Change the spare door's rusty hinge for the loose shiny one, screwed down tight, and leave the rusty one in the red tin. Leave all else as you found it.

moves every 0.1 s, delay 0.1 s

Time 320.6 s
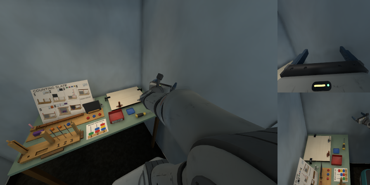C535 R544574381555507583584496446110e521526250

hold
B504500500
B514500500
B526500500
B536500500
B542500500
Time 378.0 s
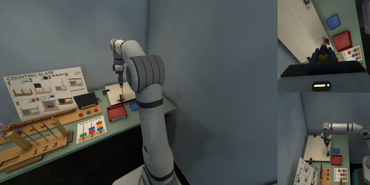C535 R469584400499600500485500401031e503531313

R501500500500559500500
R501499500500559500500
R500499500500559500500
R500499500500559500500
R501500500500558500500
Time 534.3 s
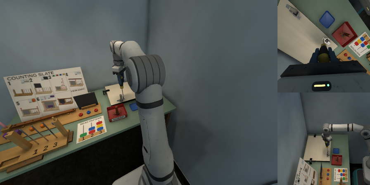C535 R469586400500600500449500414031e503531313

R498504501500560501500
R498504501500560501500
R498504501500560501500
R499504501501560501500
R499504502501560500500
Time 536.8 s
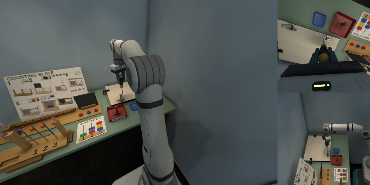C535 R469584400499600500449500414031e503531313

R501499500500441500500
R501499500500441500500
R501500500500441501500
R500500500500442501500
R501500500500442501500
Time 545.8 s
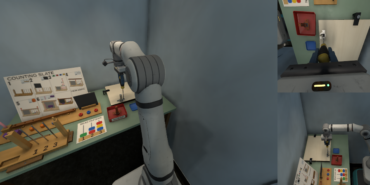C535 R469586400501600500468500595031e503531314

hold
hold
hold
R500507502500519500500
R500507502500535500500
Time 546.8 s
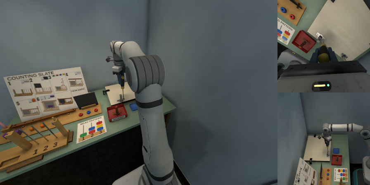C535 R470586400501600500536500593031e503531314

hold
hold
R500503501501500500500
R500500501501497500500
R500496501500497500500
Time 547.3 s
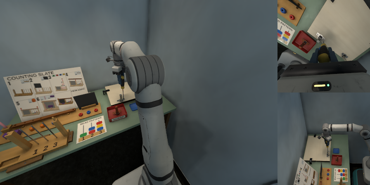C535 R470586400501600500536500593031e503531314

R500493501500497500500
R500493500501497500500
R500495500501496500500
R501492499500495500500
R504488498500492499500
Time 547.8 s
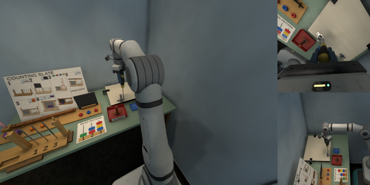C535 R470584400501600500529500596031e503531314

R513490495501480497500
R522496491501467494500
R528500489500458492500
R530501488499454491500
R531502488498453490500
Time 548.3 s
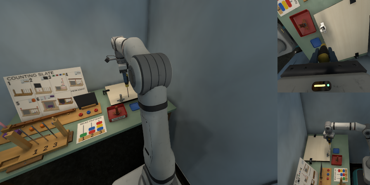C535 R479581396510599503478499597031e505529308

R531502487496453489500
R531502487495453489500
R531502488493453489500
R531502488492454488500
R530502488491454487500
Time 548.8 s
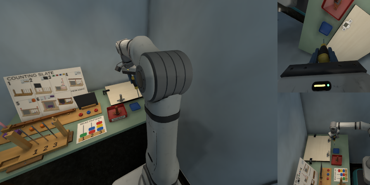C535 R497582389525596509410520539031e511525295

R530502487490455487500
R530501487489455486500
R530502488487456485500
R531501488486456485500
R531501488485457485500
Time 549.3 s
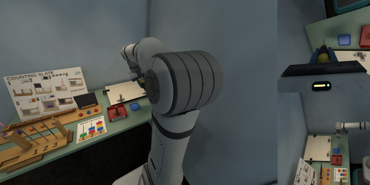C535 R511583383538591515416541465031e515523286

R530501487484458484500
R528503488482460484500
R525506490482462484500
R521510492483465485500
R516515494484469486500
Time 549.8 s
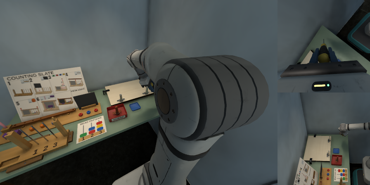C535 R526586377550584520476535410031e518523276

R509520496485473488500
R504524498486477489500
R502526500487479489500
R500527500488481490500
R496526498491485493500
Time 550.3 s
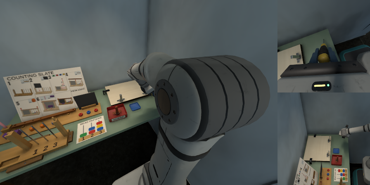C535 R530599375558578523528507404031e518523277

R492525496494490495500
R487525494497495497500
R484527493498498500500
R484527493
R485529494
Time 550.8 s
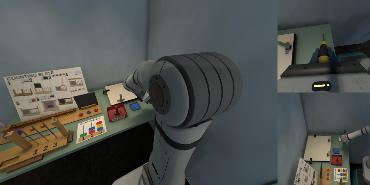C535 R524611373561576525538500407028e516523281

R487531494
R490530495
R493527496
R495525498
R497520499
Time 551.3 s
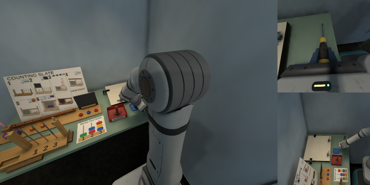C535 R518626371561575525538500407029e512524290

R498515499
R499509499
hold
hold
R500500500500500500500
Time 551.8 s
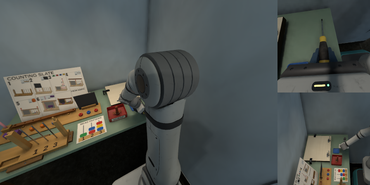C535 R517629371561575525538500407029e510524292

hold
hold
hold
R500500500500500500500
hold
hold
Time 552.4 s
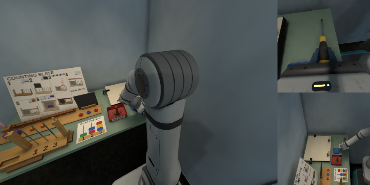C535 R517629371561575525538500407029e510524292

hold
R500500500500500500540
R500500500500500500540
R500500500500500500540
R500500500500500500540
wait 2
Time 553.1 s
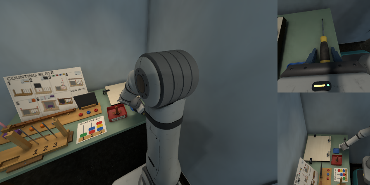C535 R517629371562575525538500407058e510524292

hold
hold
R500498500500500501500
R497491499499501503500
R495483498499501503500
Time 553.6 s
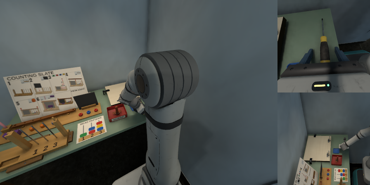C535 R517629371561575525538500407075e511524291

R495476497500500504500
R497470497502498506500
R499462498504497510500
R500456499506496513500
R500452499507496515500
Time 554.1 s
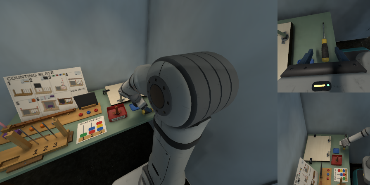C535 R516613369550581529540508409075e519523273

R501455499507496514500
R500472500504497509500
hold
R500500501500500500500
hold
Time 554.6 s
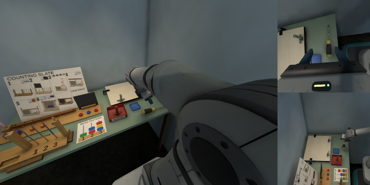C535 R516598369535586538542522412075e523524261

hold
hold
hold
hold
hold
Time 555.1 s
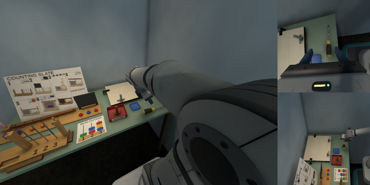C535 R516598369535585538542522412075e523524261

hold
hold
hold
hold
hold
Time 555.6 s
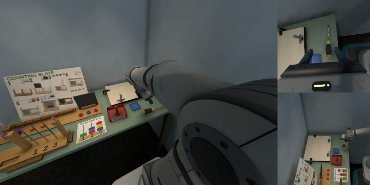C535 R516598369535585538542522412075e523524261

done
